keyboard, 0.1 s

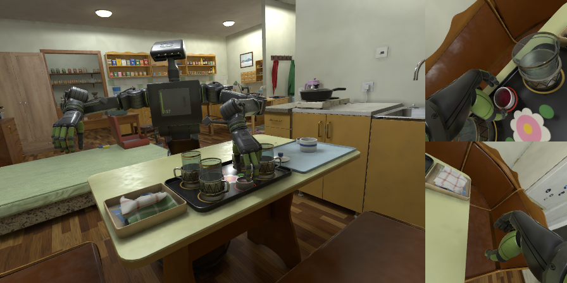R -508 174 778, 1 99 -14, 13 -14 -98, 60, tips 15 10 125, 21 84 125, 4 85 126, -12 84 122, -28 87 109. L 84 275 684, 0 100 1, -36 0 93, 65, tips 15 -8 124, 24 -85 125, 6 -90 126, -10 -40 66, -21 -39 60. Base. Camera 328, -2 23 97, 100 7 0

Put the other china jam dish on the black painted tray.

L> r13 x2
